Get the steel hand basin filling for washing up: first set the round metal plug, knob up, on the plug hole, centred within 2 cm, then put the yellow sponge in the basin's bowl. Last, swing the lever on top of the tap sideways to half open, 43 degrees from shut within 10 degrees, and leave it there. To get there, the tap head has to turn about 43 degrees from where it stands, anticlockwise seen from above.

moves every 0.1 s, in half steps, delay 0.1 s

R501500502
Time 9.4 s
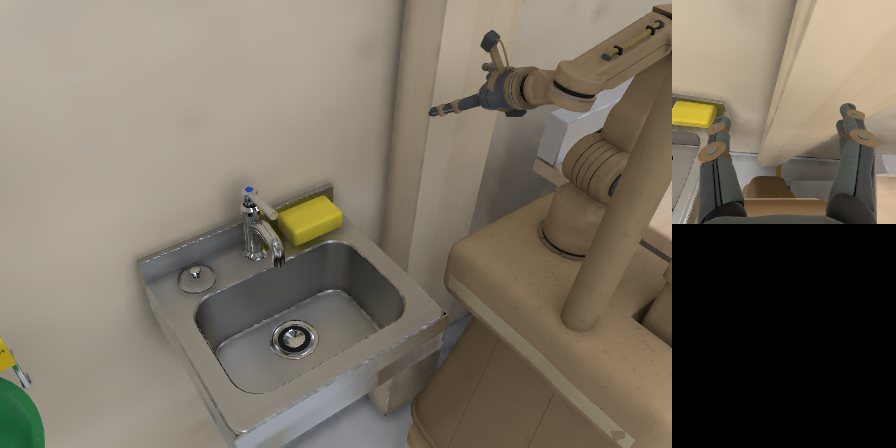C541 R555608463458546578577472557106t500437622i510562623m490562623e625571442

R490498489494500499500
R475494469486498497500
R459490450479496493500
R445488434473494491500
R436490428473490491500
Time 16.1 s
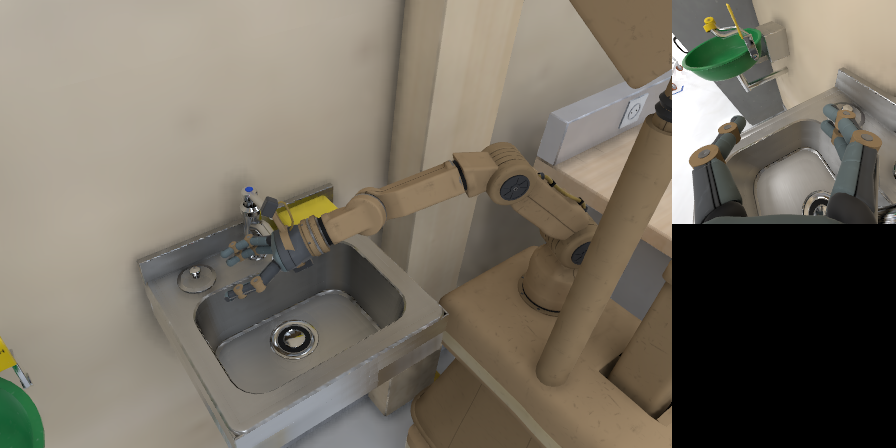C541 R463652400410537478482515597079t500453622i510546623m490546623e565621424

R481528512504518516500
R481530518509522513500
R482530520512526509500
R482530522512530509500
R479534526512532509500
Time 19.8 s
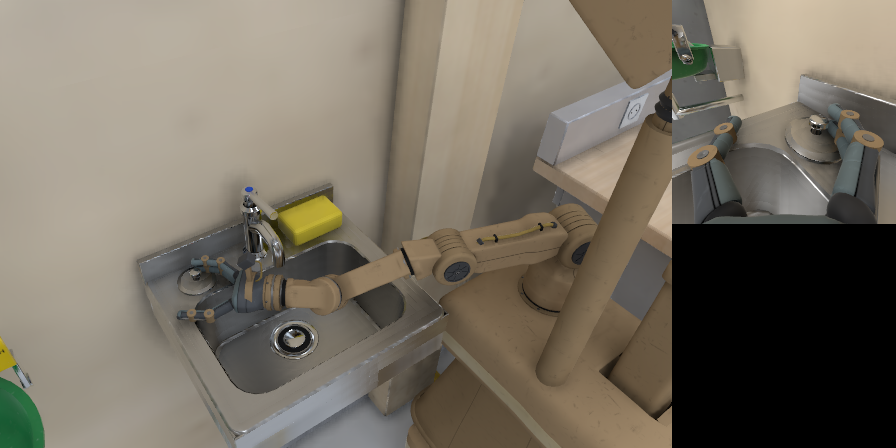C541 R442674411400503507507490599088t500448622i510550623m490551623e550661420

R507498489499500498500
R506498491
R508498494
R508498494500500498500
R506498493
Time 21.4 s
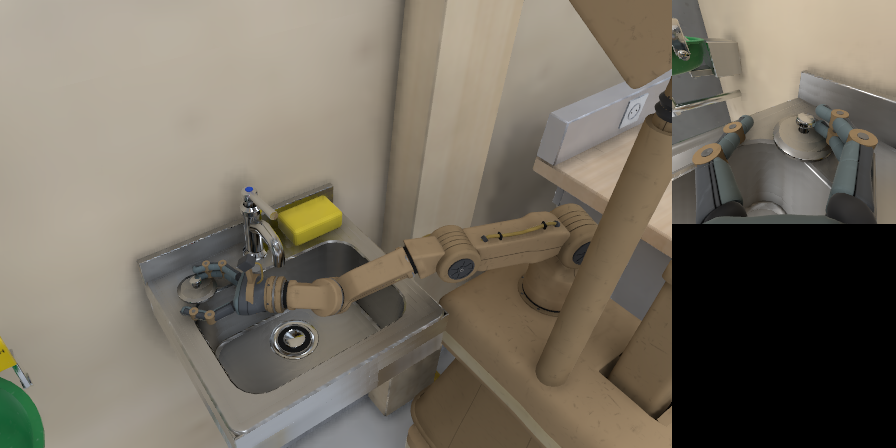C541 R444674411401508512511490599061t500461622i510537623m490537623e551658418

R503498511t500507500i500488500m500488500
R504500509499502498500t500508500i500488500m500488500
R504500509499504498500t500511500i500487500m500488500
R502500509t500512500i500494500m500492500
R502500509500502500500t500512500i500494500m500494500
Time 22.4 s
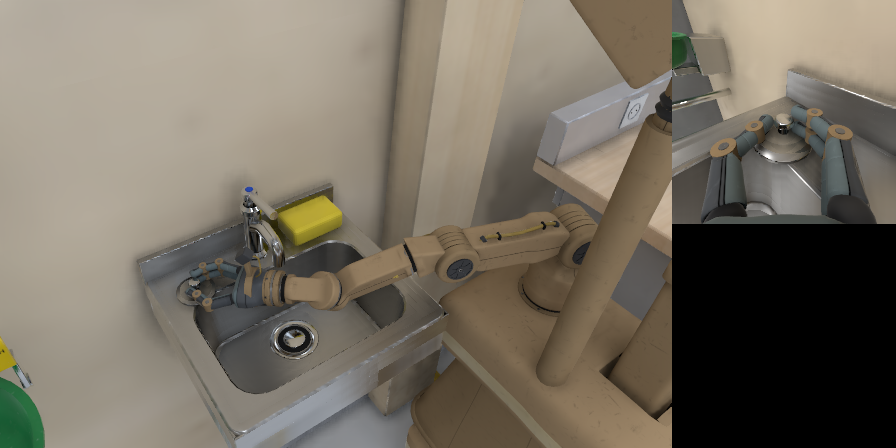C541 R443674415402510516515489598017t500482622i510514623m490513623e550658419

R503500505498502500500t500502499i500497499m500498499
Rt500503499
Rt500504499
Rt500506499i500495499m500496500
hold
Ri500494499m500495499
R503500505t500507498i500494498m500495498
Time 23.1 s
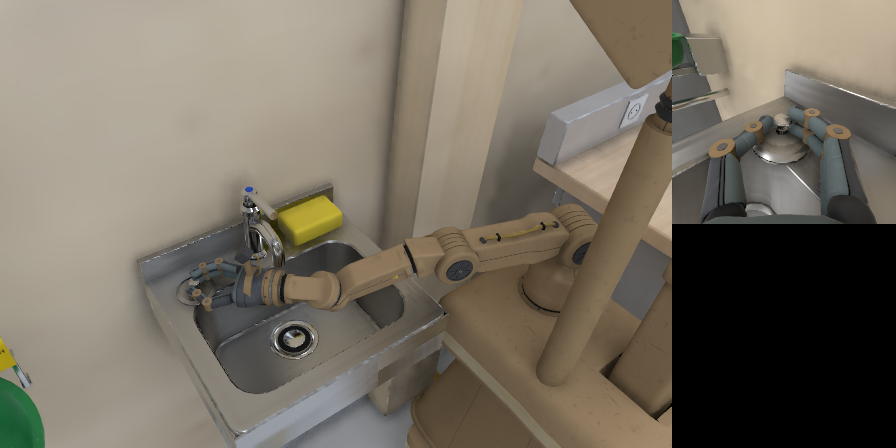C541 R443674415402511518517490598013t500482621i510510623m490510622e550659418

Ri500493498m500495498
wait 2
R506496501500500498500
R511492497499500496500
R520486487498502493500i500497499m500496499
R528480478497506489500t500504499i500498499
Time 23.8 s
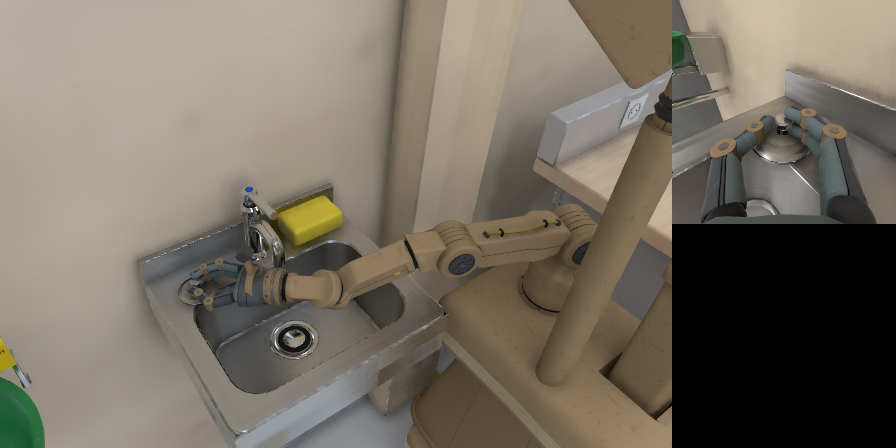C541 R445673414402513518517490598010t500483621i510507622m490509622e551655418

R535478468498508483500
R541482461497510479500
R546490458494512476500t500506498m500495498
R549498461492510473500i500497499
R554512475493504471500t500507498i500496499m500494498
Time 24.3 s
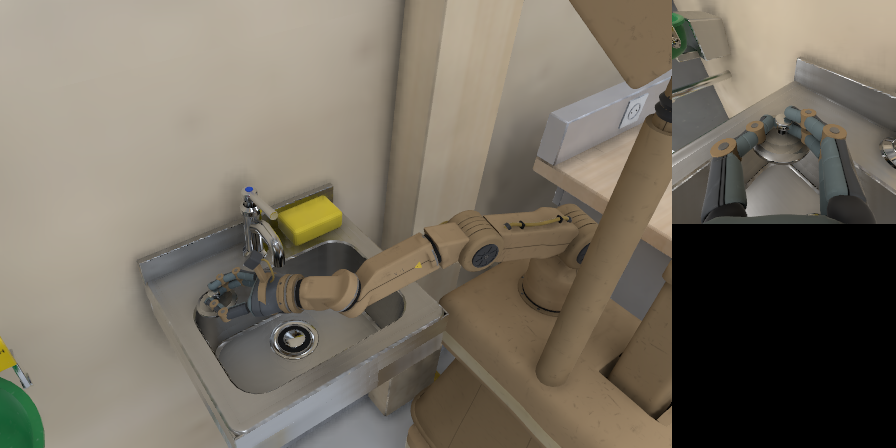C541 R455669404409532526523490597010t500483621i510507622m490509622e555644411

R558526492493498469500
R557540512493492471500
R555550528494488474500
R554554539494488474500t500505498i500498499m500495498
R549554542496490474500t500504499
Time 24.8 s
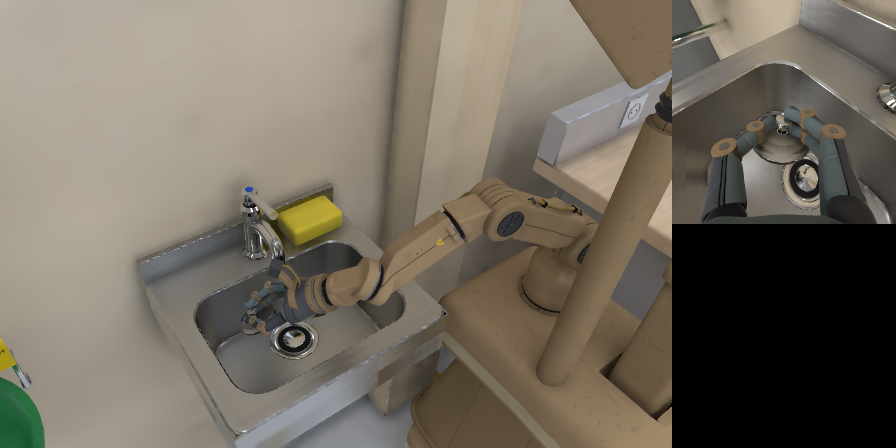C541 R470679404419555518515489598010t500484621i510507622m490509622e562629413

R536550536497494479500i500499500m500496499
R526540529498498483500
R514522518499500489500t500504499
Rt500502500i500499500m500497499
Ri500500499
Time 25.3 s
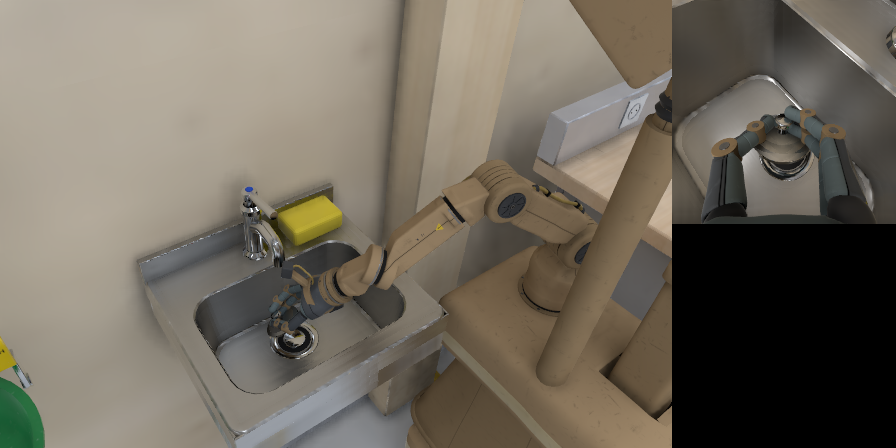C541 R477689411427567514509490599011t500483622i510507623m490509623e563625418

Rt500501500i500501500
R501500502m500499500
hold
Rt500500499
R501502502
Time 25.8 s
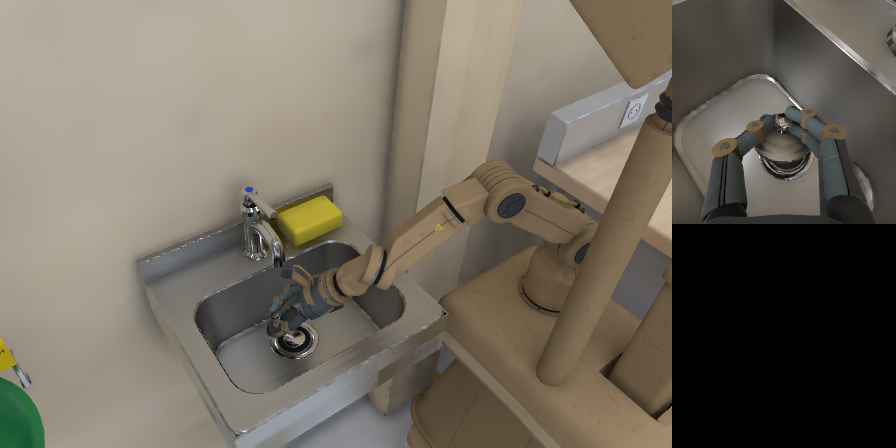C541 R477689411428568514509489599012t500483622i510508623m490510623e563625418

Rm500499499
Rt500502500i500499500m500498499
Rt500504500i500498500m500497499
Rt500505499i500497499m500496499
R503506505t500504499i500498499
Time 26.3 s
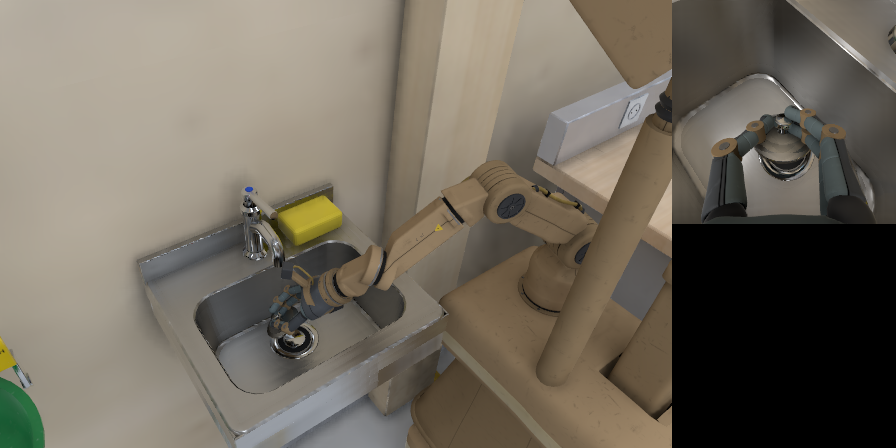C541 R477690411428568514509489599011t500483622i510507623m490509623e563625418

R508520510499500498500t500503499
R510528511499500496500
R508526508499500496500t500502499i500499500m500497499
R508522508m500498499
R507516506t500501500i500500501
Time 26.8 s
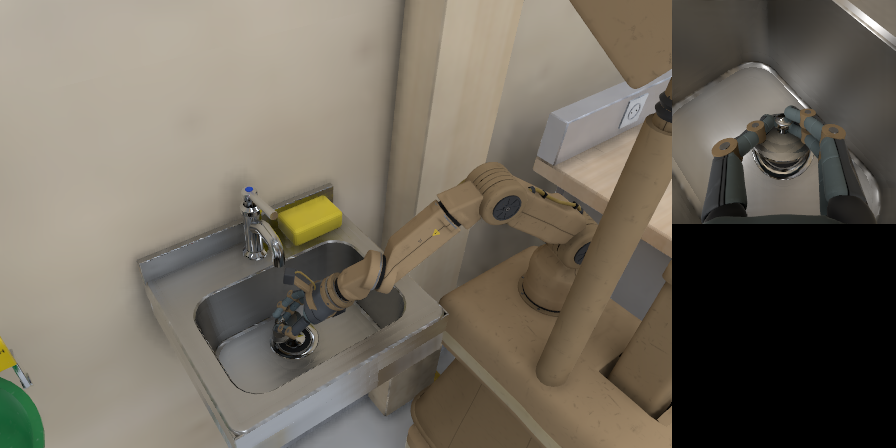C541 R479695413429570513509490599011t500483622i510507623m490509623e562626419

R503512505
R503512505
R505512503
R510510502t500501500m500499500
R512508501
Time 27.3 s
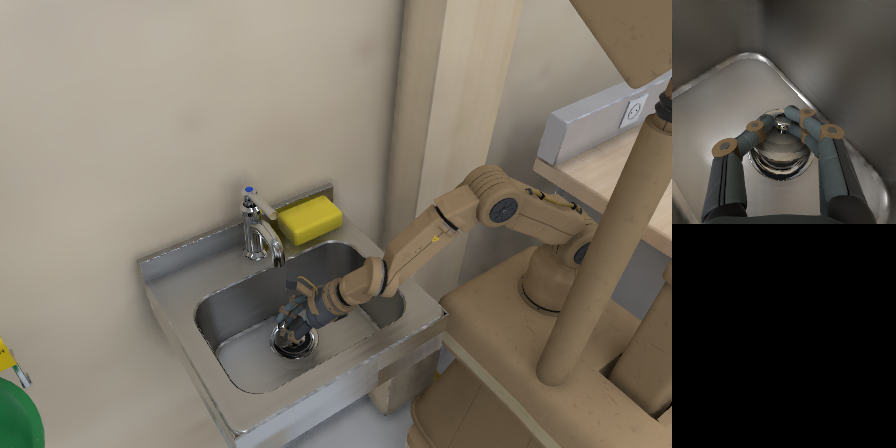C541 R480699413429570513509490599011t500483622i510507624m490509623e561627419

R512508501
R512510501500500498500i500500499
R510510501
R510512501
R510514502
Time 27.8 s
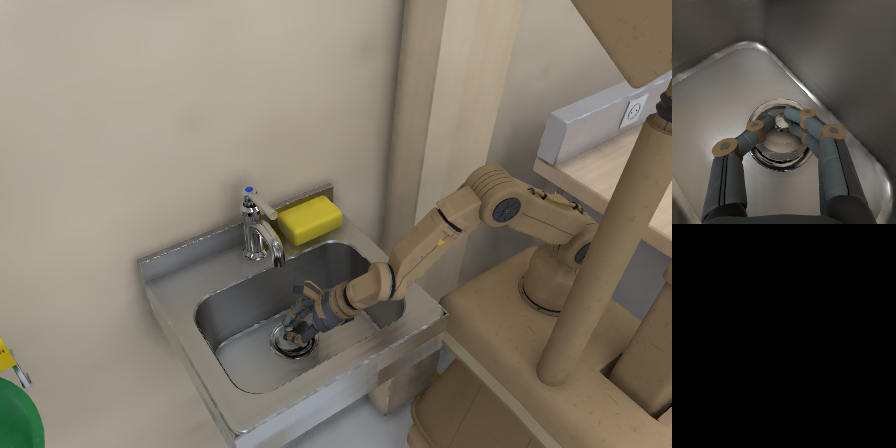C541 R483701413430570514509489599012t500483623i510507622m490510624e562627418

R508512502
hold
Ri500502502
hold
hold
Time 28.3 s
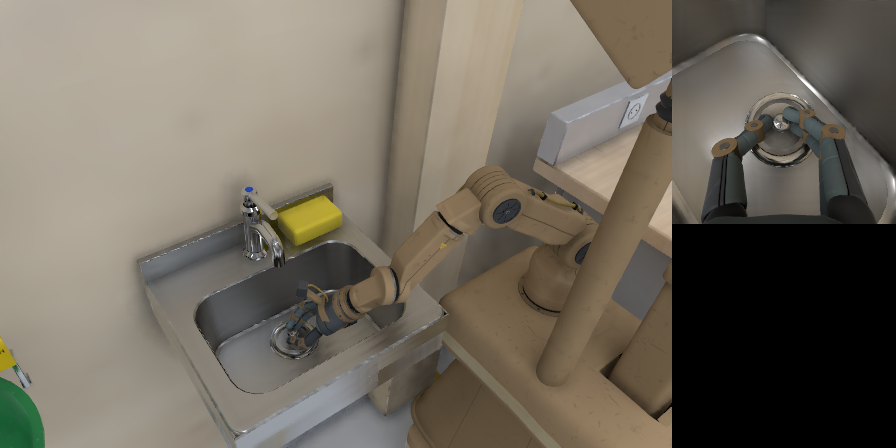C541 R484703413430570514509489599013t500481623i510506621m490511624e562627418

Rt500493501i500503500m500503500
Rt500491501i500504500m500507502
Rt500491501i500507502m500507502
Rt500491501m500507502
Rt500491500i500507502m500507501
Rt500491500i500507502m500507501
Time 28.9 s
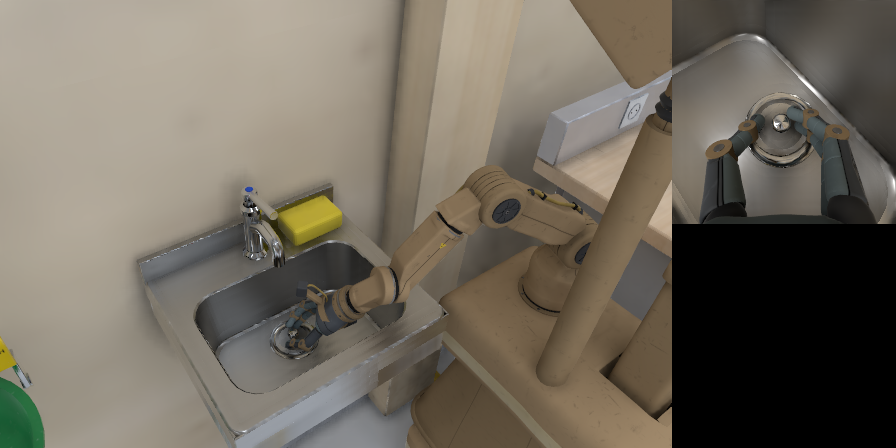C541 R484703413430570514509489599029t500472624i510511623m490518626e562627418

Rt500491500i500507502m500507501
Rt500491500i500507502m500507501
Rt500492499i500507501m500507500
Rt500493499i500507501m500507500
Rt500495500i500507501m500508500
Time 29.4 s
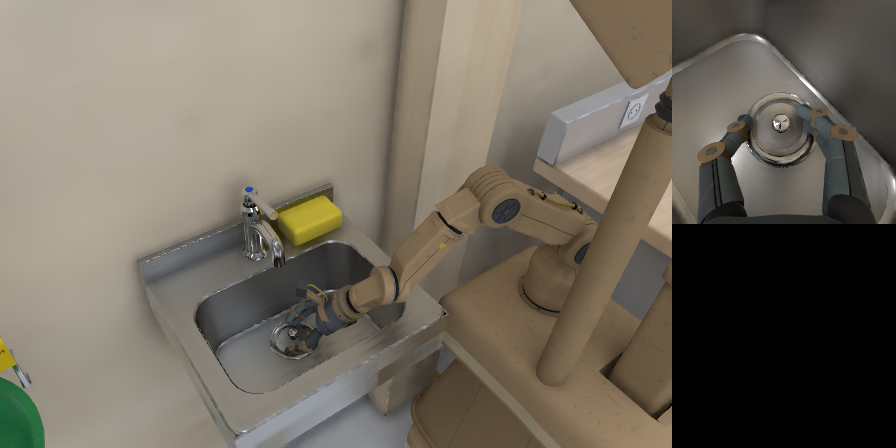C541 R484703413430570514509489599052t500458624i510520625m490528628e562627418

Ri500507501m500508500
R501498502t500492500i500524500m500524497
R506484501t500491500i500524499m500524496
R511466499500502502500t500491499i500524497m500523494
R515446498498508501500t500491498i500520495m500517494
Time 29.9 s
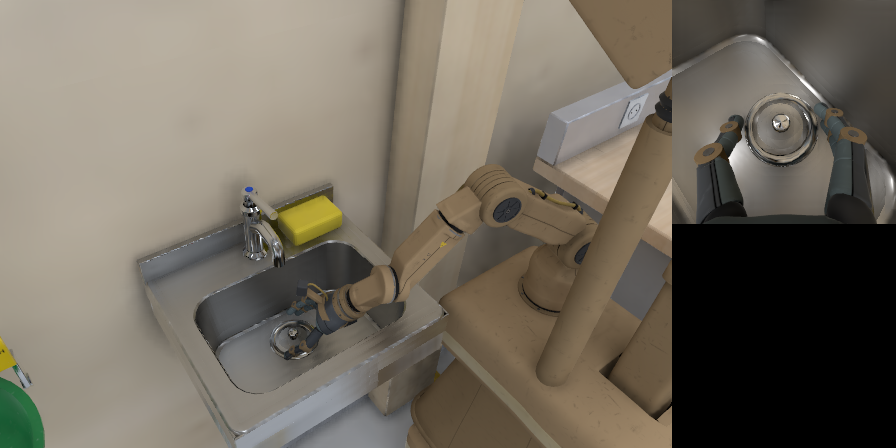C541 R484702413430570514509489599077t500450624i510537627m490546627e562626418

R519430497498516501500t500491498i500516496m500512496
R526420496498524501500t500492498i500512497m500509497
R527418499496530501500t500493498i500509497
R528424505496534501500t500492497i500508497
R528430511496536501500t500493497
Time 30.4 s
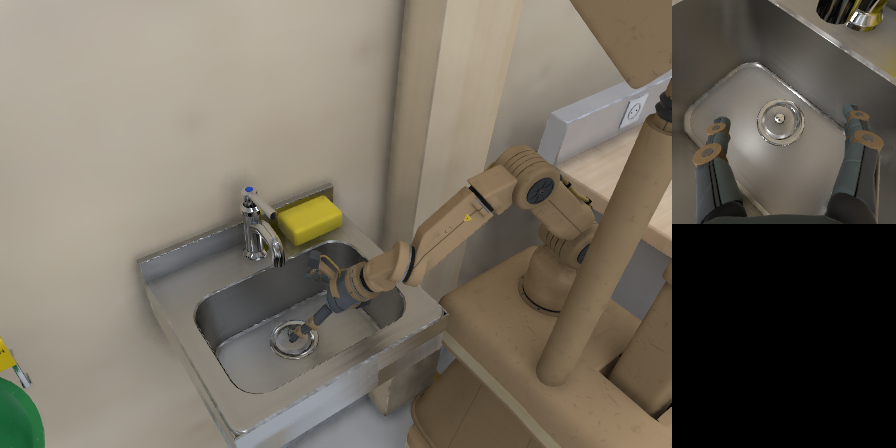C541 R490682412432569524526492596106t500435621i510565622m490570620e572617417

R529434524495536503500
R529436539495536503500
R527440555495536503500
R525446570497536503500
R514460584499536504500
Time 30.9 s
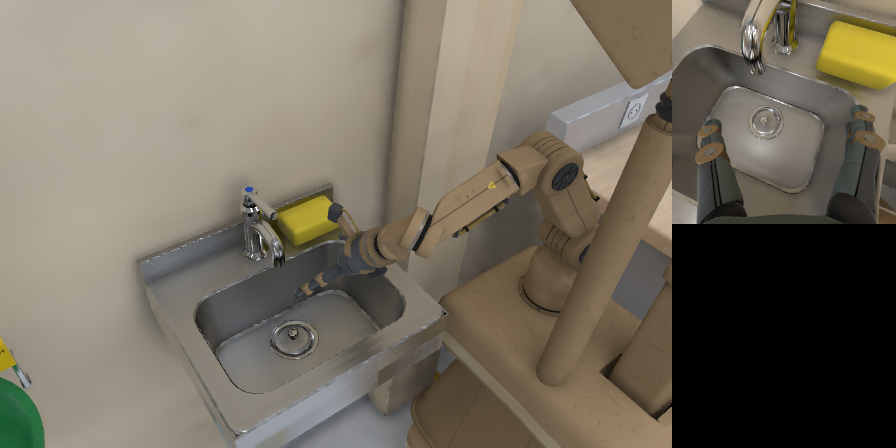C541 R498664420442570541556498583106t500428618i510571619m490571620e578612419

R500472587499536504500
R489484584501532504500
R483492574503528503500
R483498560503522503500
R487502542501516502500
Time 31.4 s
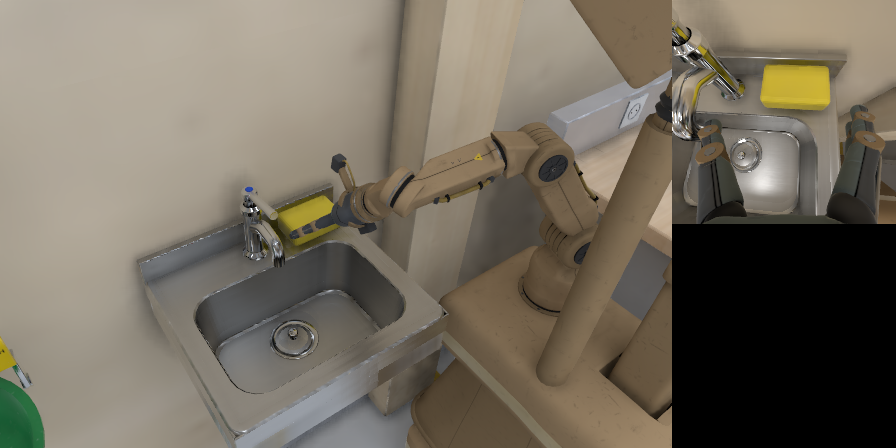C541 R498657441455569557578500562106t500428618i510571619m490571620e575612424

R494502523
R499500510502502500500
hold
hold
R495520511
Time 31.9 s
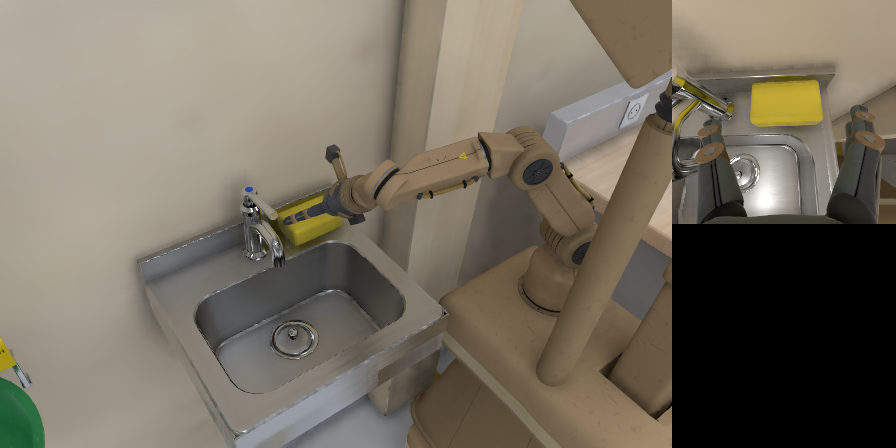C541 R497657447458568560583500557106t500428618i510571619m490571620e572614425

R488540522
R487548526
R487546526
R490538522
R492530516
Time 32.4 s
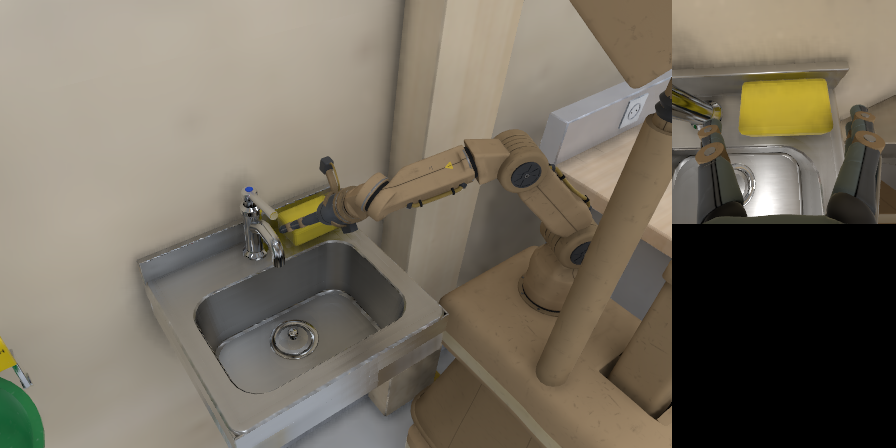C541 R494667451458568561583500556106t500428618i510571619m490571620e569617426

R495522511
R496516509
R498508508
R501502504
hold
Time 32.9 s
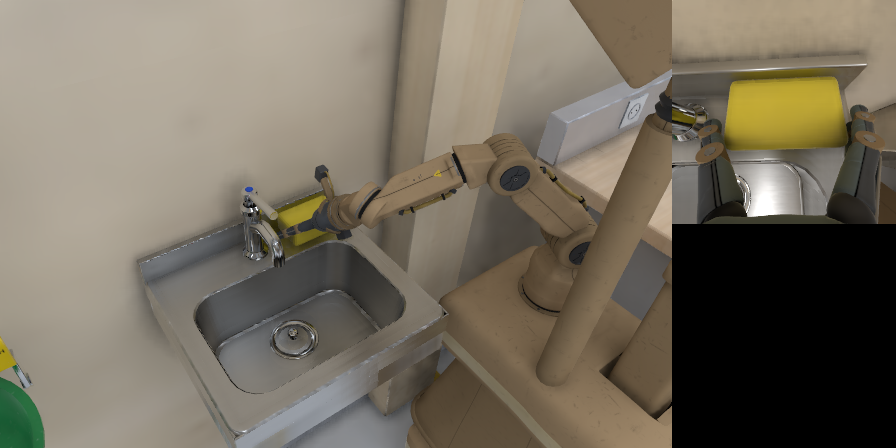C541 R492673454458568561583500557106t500428618i510571619m490571620e567619427

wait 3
Rt500514504i500486504m500486504
Rt500519504i500481504m500481504
Rt500511504i500492503m500492503
Rt500509503i500493502m500493502
Rt500513504i500490503m500490503
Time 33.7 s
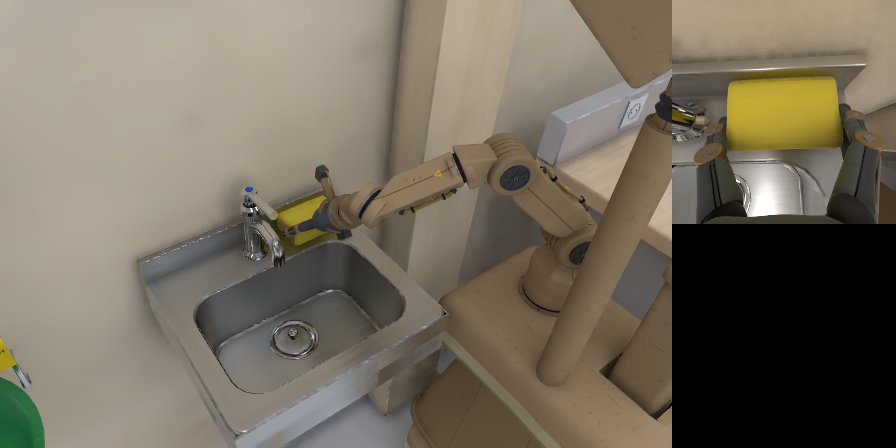C541 R492673454458568560582500557103t500441622i510558623m490558623e567619427

Rt500513503
R502496499
R506486491500498500500t500509501m500492501
R511478480502494500500i500493501
R516476469504488501500t500508501m500493501
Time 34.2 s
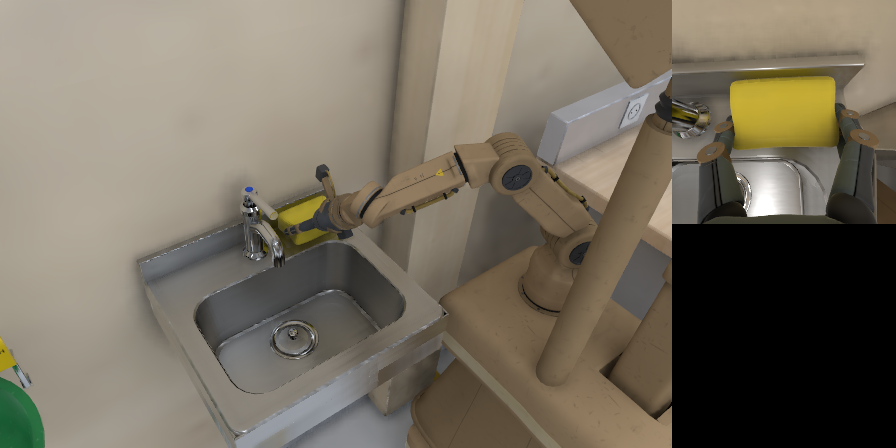C541 R493671453458568560582500557091t500448625i510553625m490554625e568618427

R519480459506480501500t500508500i500493501m500493501
R520486454505472503500t500509500i500493501m500492501
R519494451505466503500i500493500
R519500451505466503500t500508500i500492500m500492500
R516504453501466504500t500508500m500492500
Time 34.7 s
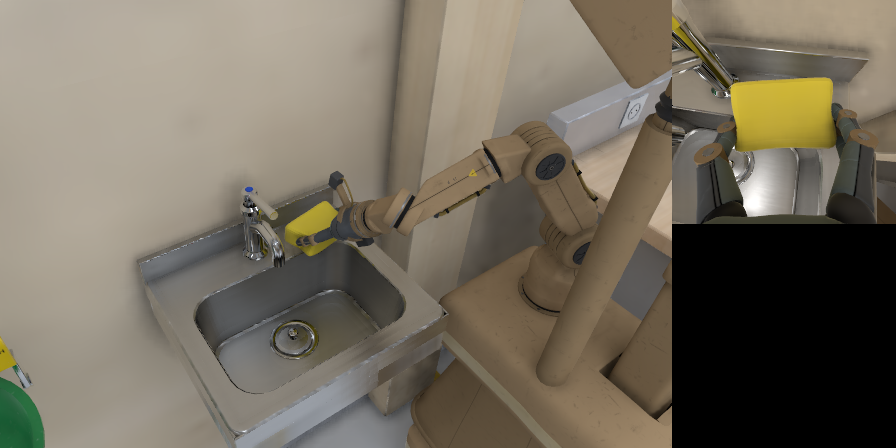C541 R497667441444563553568499574085t500451624i510550625m490551625e577611424

R514508454497464503500t500508500i500493500
R514510454497464503500t500506500i500495500m500494500
R510510455495466503500t500504500i500497500m500496500
R505512456493466502500t500503500i500498500m500497500
R499514456493466502500t500502500i500498500m500497500
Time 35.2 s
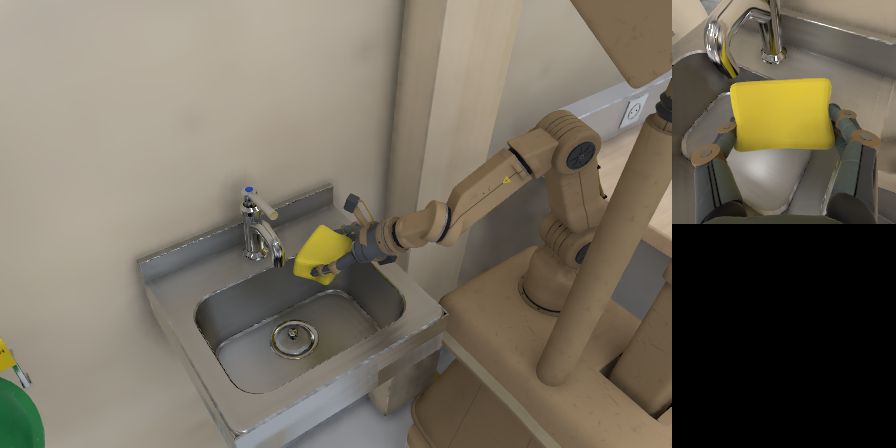C541 R500668427427561531540501592083t500451623i510548624m490549624e585607425

R492514459491464502500i500498500m500498500
R486516459490464499500t500503500i500498500
R477518459490466498500t500503500i500498500
R469518461493466496500t500503500m500497500
R461518465495466495500
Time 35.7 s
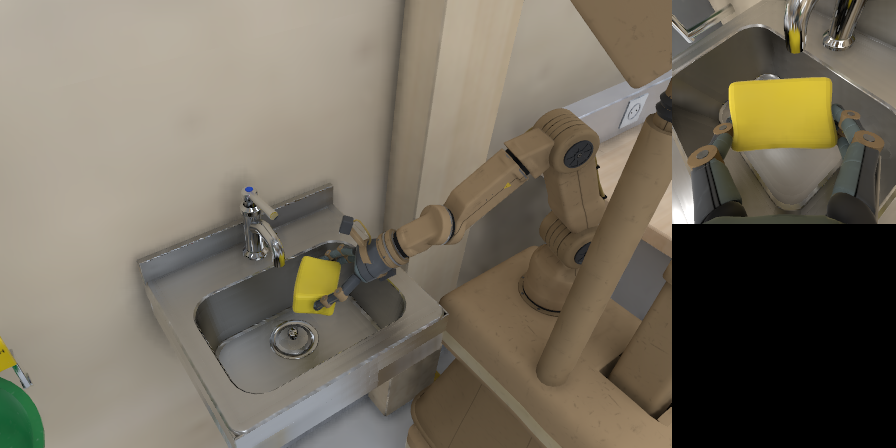C541 R498672415421562504511508599088t500448622i510551623m490551623e584608426

R456518470497468495500t500503501
R449518473499468496500m500497501
R443518471501468496500
R441520472505470497500i500497501
R442522475511472499500
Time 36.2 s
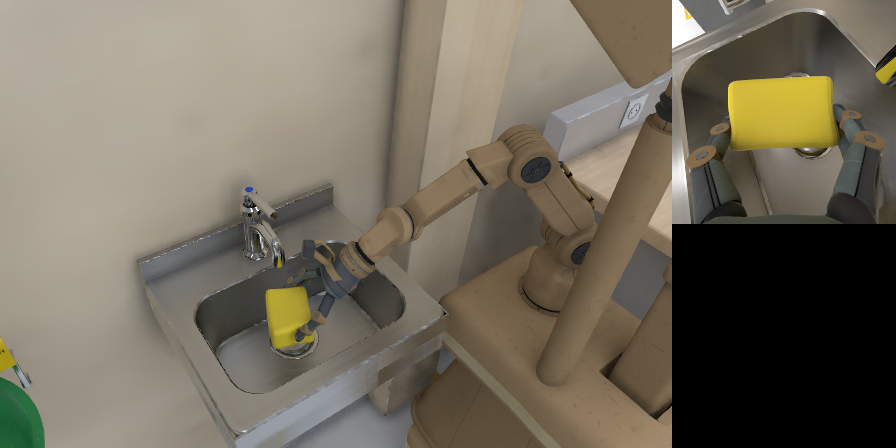C541 R484679403429566476477511597092t500446622i510552623m490553623e571615426

R452520479511476499500
R465518485510484501500
R478512490505490503500
R490504498501496502500
hold
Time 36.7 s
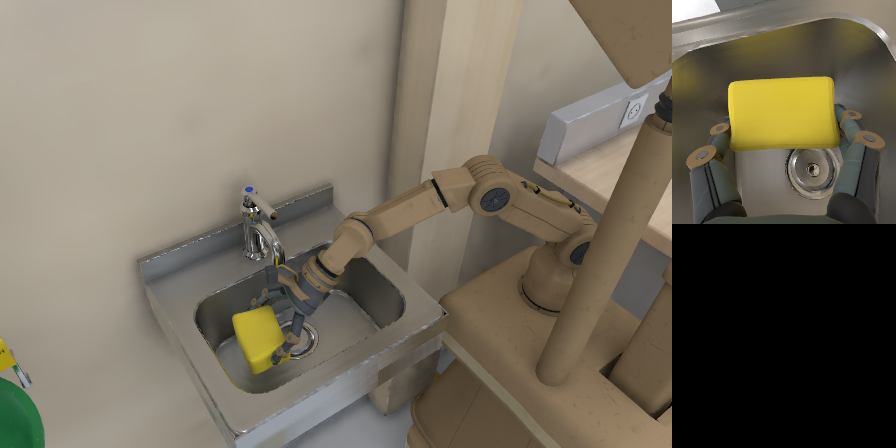C541 R473685398436570469459503591093t500446622i510553623m490553623e560627424

hold
hold
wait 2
R502498500
hold
hold
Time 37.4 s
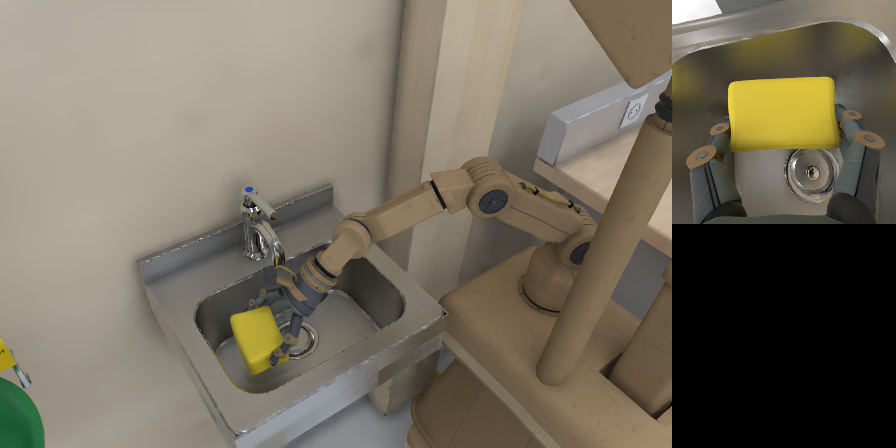C541 R473685398435570469459502591093t500446622i510553623m490553623e560628424

R500498502
hold
hold
R495514497502494500500
R485530492506490501500
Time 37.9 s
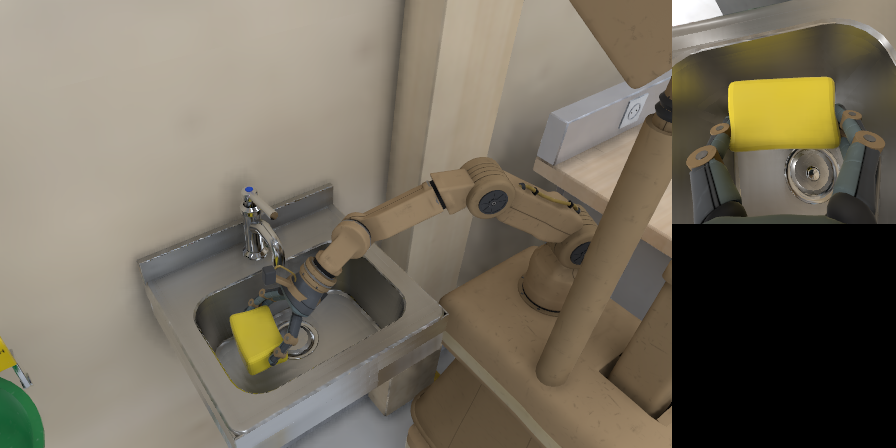C541 R473685397435570469459502591093t500446622i510553623m490553623e559628424

R487546495504492501500
R494558499
R498552501
R500538502500498500500
R501528502
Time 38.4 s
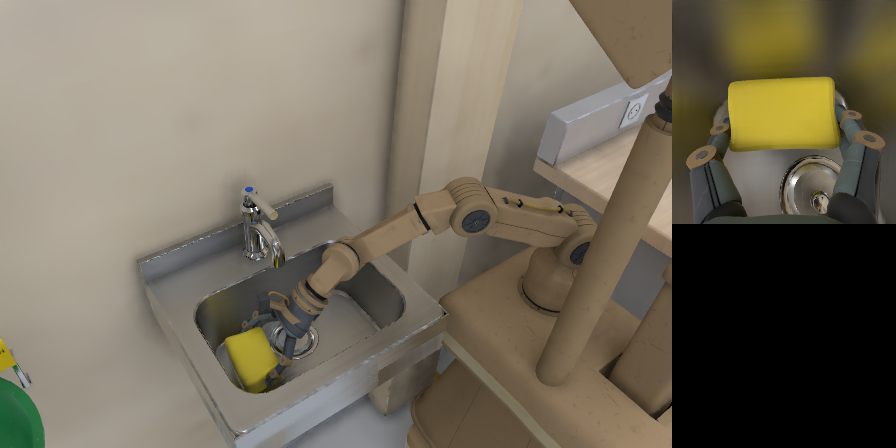C541 R470697396437570468454500589093t500446622i510553623m490553623e555637423

R501522502
hold
hold
hold
R503500503
Rt500504502i500499501m500498501
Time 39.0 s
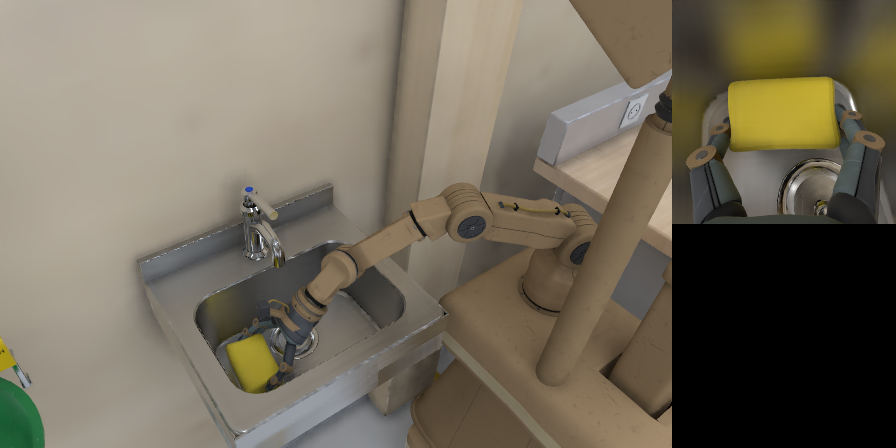C541 R470702396437570467454500589093t500446622i510553623m490553623e553640423

Rt500503502i500503500m500502500
Rt500503502
Rt500501501i500503500m500502500
Rt500500501i500502500
Rt500500501i500502500m500500501
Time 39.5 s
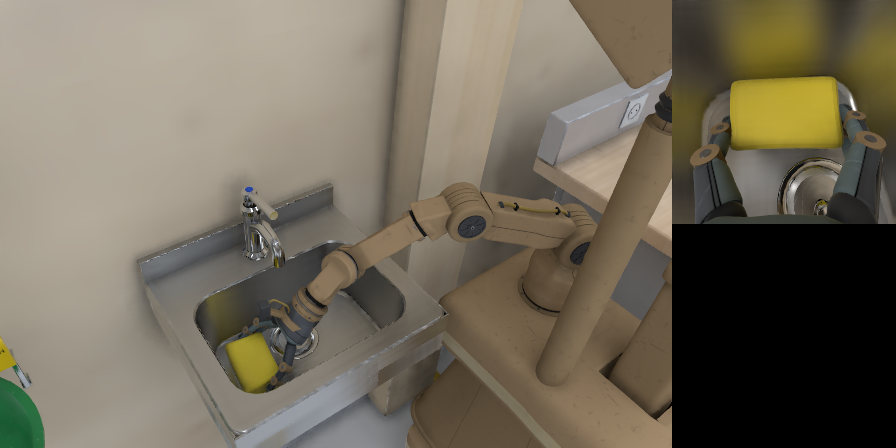C541 R470702396437570467454500589101t500443623i510559622m490559622e553639423

Rt500499500i500502500m500500501
Rt500498500m500501501
Rt500497500i500502500m500501500
Rt500497500i500502500m500502500
Rt500496499i500502500m500502500
Rt500495498i500503499
Rt500495498i500503499m500503499
Rt500493497i500507498m500507498
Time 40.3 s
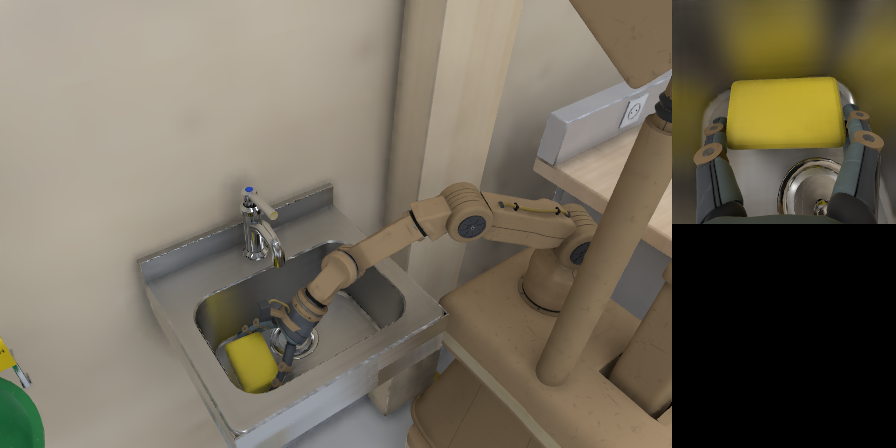C541 R470702396437570467454500589106t500436621i510564622m490564622e553639423

hold
R501496502
R503484503
R507468504500502500500
R511450505500506500500
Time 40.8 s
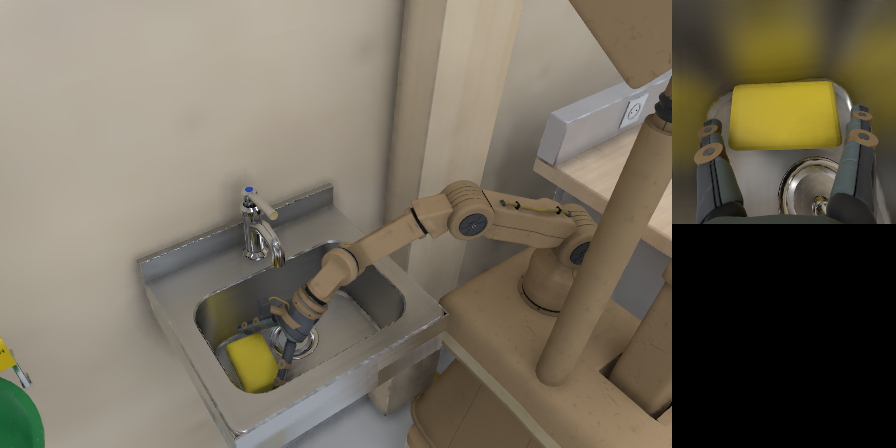C541 R470700396437570467454500589106t500429618i510571620m490571620e554638423

R514438503500508500500
R514440502500510500500
R512452503500510498500
R507474504
R503492503
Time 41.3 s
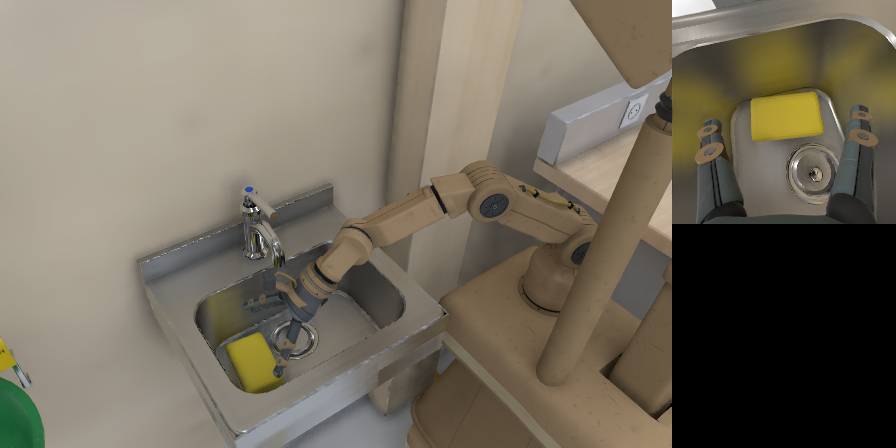C541 R473686396435571472461500592106t500429618i510571620m490571620e559628423

hold
hold
R506482501500506500500t500513504i500486504m500486504
R512460501500512500500t500519504i500480504m500480504
R516442500500518498500t500517503i500483502m500483502
R520432501500526498500t500511500i500489499m500489499
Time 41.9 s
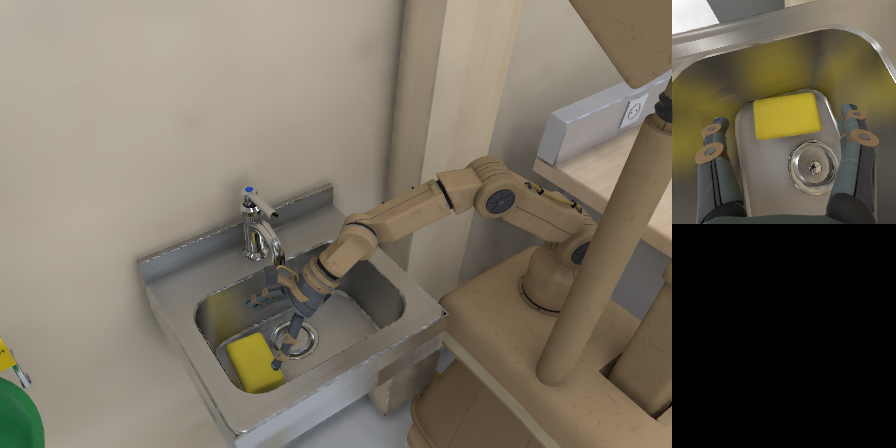C541 R474681396434571476465500594105t500439622i510559624m490559624e562625422

R522428504500532500500t500506500i500490499m500490499
R521426507500534502500t500504500i500489500m500489500
R519430513499534506500t500503500i500488500m500488500
R518438517498532508500t500504500i500488500m500488500
R518442519499532510500t500507500i500488500m500489500
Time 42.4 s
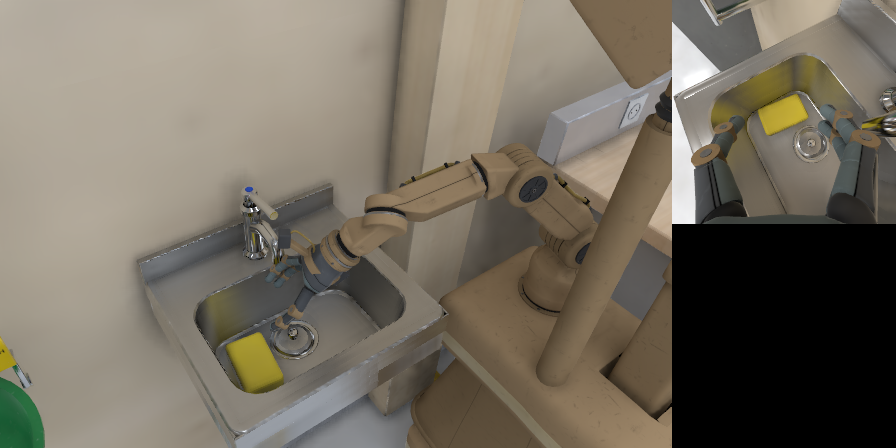C541 R480661398429570495493500600075t500452623i510541623m490541623e570617419

R518446519501532511500t500509500i500495500m500495500
R516448525501532511500t500510499i500496500m500495500
R513450530501532511500t500510500m500497500
R509452535503532511500t500509500i500498500
R507454543505532512500t500506499i500492499m500493499
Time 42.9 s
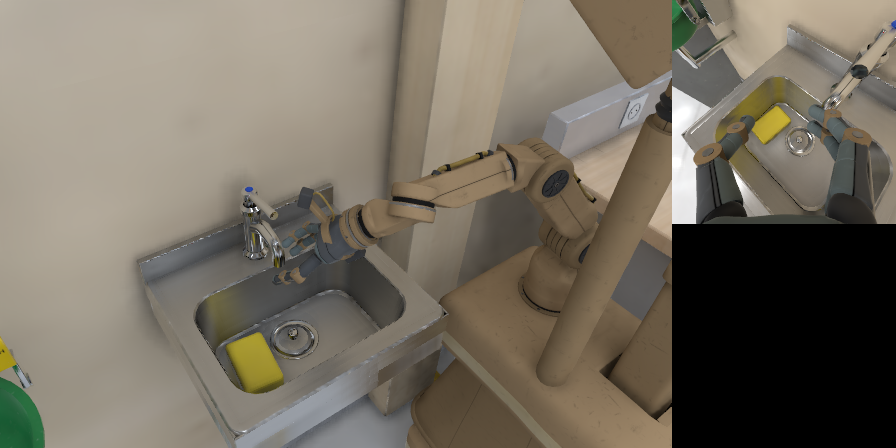C541 R484647403424564516521500598054t500462622i510531623m490531623e575614417

R503456552504532509500t500501500i500499500m500499500
R500458556504530507500t500501500m500501500
R499468551504524507500t500501500
R498478541503516505500
R498488524501508502500
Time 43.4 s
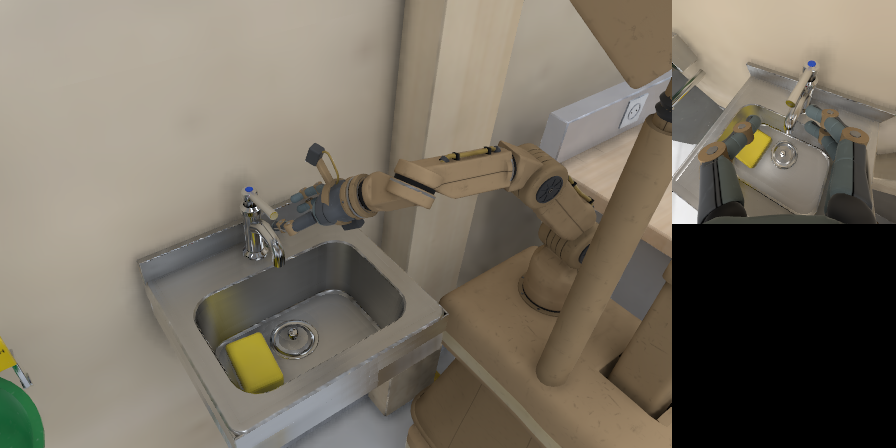C541 R485634417427555541549500587045t500469622i510529623m490528623e573616417

R499498510
hold
hold
hold
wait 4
R491514512t500505500i500494500m500495500
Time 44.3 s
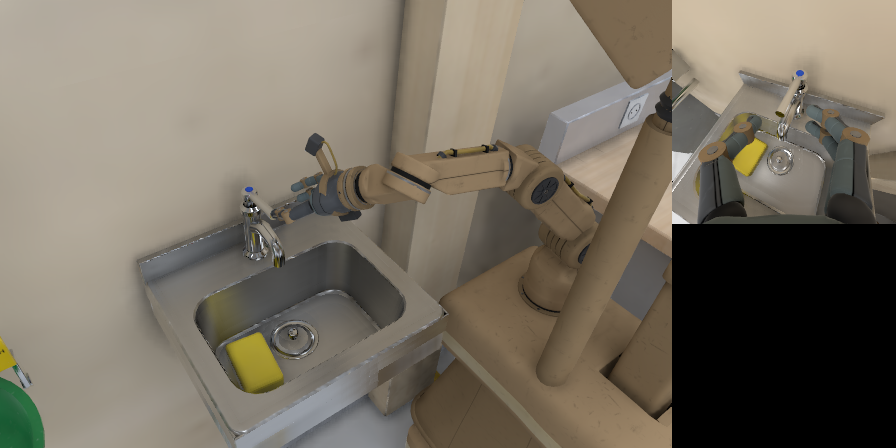C541 R484633420428554544552500585045t500470622i510529623m490529623e572617417

R479528519t500511500i500489500m500489500
R474532520t500512500i500488500m500488500
R475530518t500512500i500488500m500488500
R479524517t500504499i500496499m500497499
R484518514t500513495i500489496m500490497
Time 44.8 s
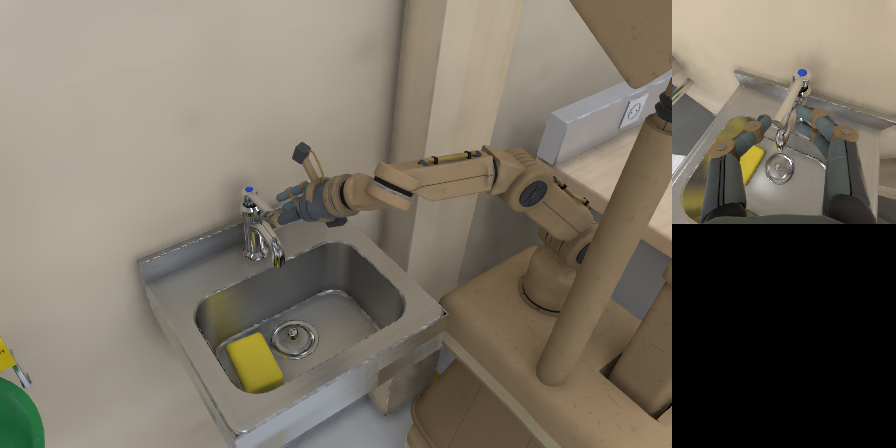C541 R479639423429554544552500585022t500482622i510517623m490518623e568619418

R489512512t500522489i500483493m500484493
R489510510t500526485i500481491m500481491
Rt500520489i500484493m500489495
R494508509t500520490i500482493m500492498
R496506509498496500500m500493498
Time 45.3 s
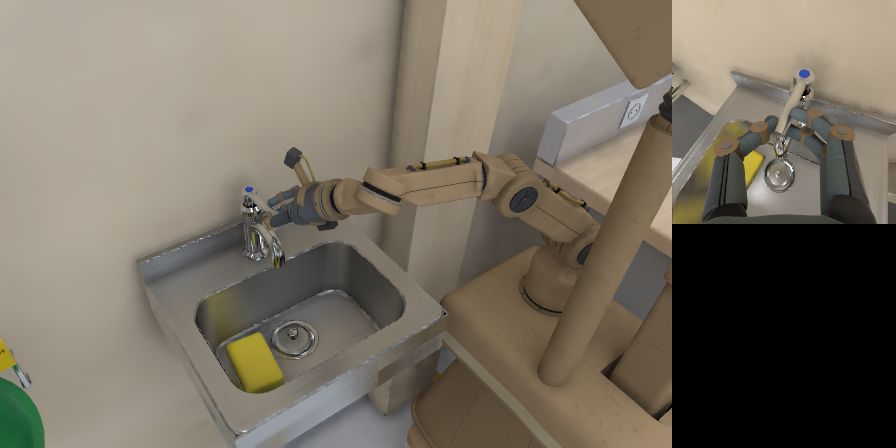C541 R476642425428554544553500585007t500488620i510513621m490506619e566622418

R497506512499494498500
R500506515500492498500
R502506515500488500500t500518491i500483494m500495498
R505506520498484500500
R509506523499480498500t500517491i500484494m500496498
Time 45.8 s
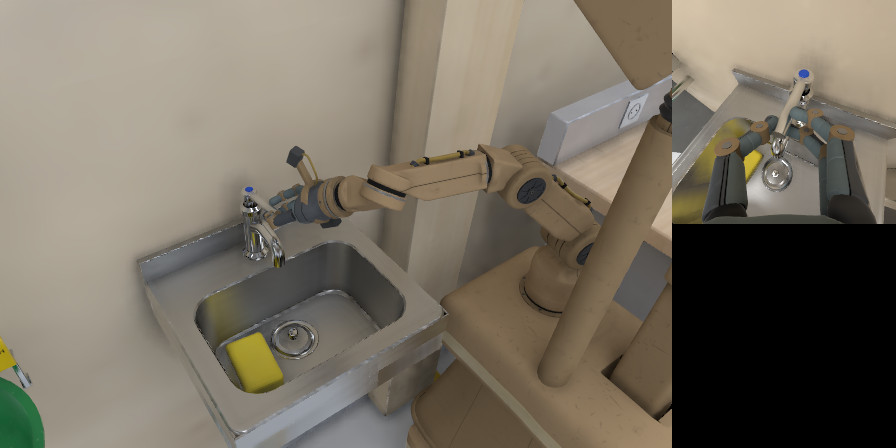C541 R477642426426554540548500588006t500488620i510513621m490505619e569618420

R508506525499476498500t500517492i500485495
R510506525498476500500t500516492m500497499
R510506527500476500500i500486495
R508506527500474498500
R506504526499474498500t500514493m500498499
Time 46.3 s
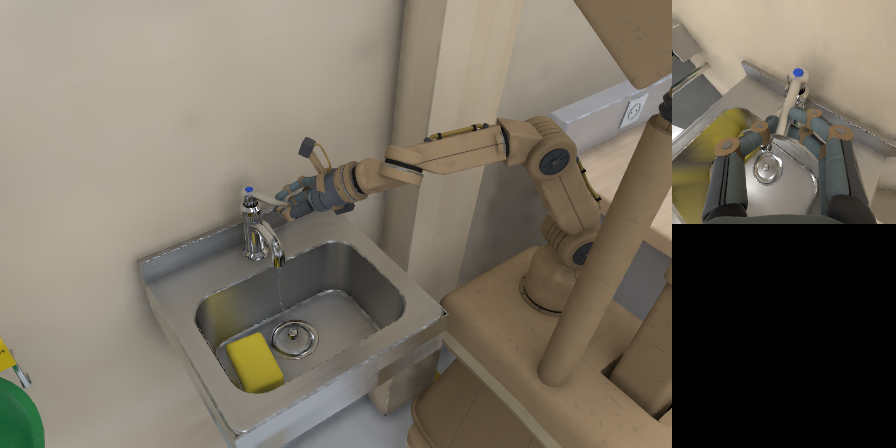C541 R480642430419554524529500596005t500489620i510512621m490505619e578610427

R506504526498476500500t500513494i500487496
R503504521500482500500
R502504517500486500500t500513494
R498504514500490500500
R497502512500494500500t500512495m500498500
